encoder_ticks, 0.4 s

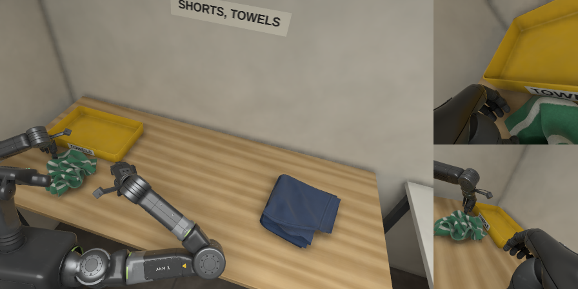R joints 120 81 -59 140 101 -63 42, 393 -176 182, 19 34 -92, 83 45 34, 69, tips 15 4 125, 21 89 125, 4 89 125, -13 89 122, -27 90 109. L joints 107 40 -77 100 54 -104 87, 617 225 36, 0 0 -100, -81 -59 0, 40, tips 15 -20 124, 21 -75 125, 4 -75 125, -13 -74 122, -27 -75 109. Torso joints 105. Base. Camera -210 -544 1010, 72 2 -69, 10 -99 8
3411,2970,1380,3637,3192,1332,2526,69,15,4,125,21,89,125,4,89,125,-13,89,122,-27,90,109,3268,2507,1170,3185,2664,867,3039,40,15,-20,124,21,-75,125,4,-75,125,-13,-74,122,-27,-75,109,105,0,0,2048

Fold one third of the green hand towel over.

3413,2969,1381,3637,3194,1331,2527,69,15,4,125,21,89,125,4,89,125,-13,90,122,-27,91,109,3265,2508,1147,3183,2659,890,3049,36,15,-21,124,21,-73,125,4,-72,125,-13,-73,122,-27,-76,109,104,0,0,2048
